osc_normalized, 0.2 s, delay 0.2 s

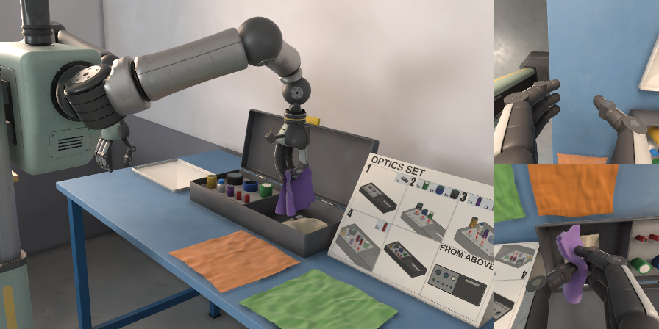R 592 -324 197, -1 0 -100, 5 100 0, 0, tips 0 -5 142, 23 6 145, 0 13 147, -23 7 145. L 363 225 142, 0 0 -100, 100 -5 0, 52, tips 0 36 145, 23 -34 147, 0 -34 147, -23 -34 147. Base. Camera -431 -1202 647, 66 69 -30, 72 -69 2

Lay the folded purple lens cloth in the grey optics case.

[0.078, -0.072, -0.086, 0.000, 0.000, 0.000, 1.00, 0.000, 0.000, 0.000, 0.000, 0.000, 0.000, 0.000, 0.000, 0.000, 0.000, 0.000, 0.000, 0.000, 0.000, 0.000, 0.000, 0.000, 0.000, 0.17, 0.000, 0.000, 0.000, 0.000, 0.000, 0.000, 0.000, 0.000, 0.000, 0.000, 0.000, 0.000, 0.000, 0.000, 0.000]
